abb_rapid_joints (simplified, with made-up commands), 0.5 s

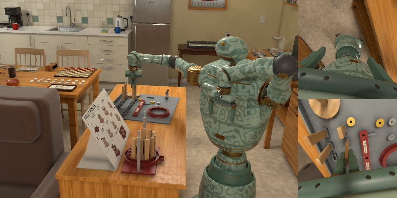R joints 100 122 -86 74 -127 113 62, 124 -758 140, 1 0 -100, -53 84 -1, 9. L joints 147 24 -105 136 148 -79 121, 287 72 226, 0 0 -100, 0 -100 0, 110. Torso joints 249. Base. Camera 1534 828 832, -66 -67 -35, -72 70 2
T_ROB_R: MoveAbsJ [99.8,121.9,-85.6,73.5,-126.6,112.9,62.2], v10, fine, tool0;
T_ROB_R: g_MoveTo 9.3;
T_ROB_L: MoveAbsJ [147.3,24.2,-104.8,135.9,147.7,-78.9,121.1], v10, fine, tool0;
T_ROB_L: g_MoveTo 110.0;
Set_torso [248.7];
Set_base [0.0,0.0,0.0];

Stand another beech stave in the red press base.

T_ROB_R: MoveAbsJ [93.7,123.6,-74.1,86.8,-128.4,123.0,66.8], v200, fine, tool0;
T_ROB_R: g_MoveTo 0.3;
T_ROB_L: MoveAbsJ [147.3,24.2,-104.8,135.9,147.7,-78.9,121.0], v10, fine, tool0;
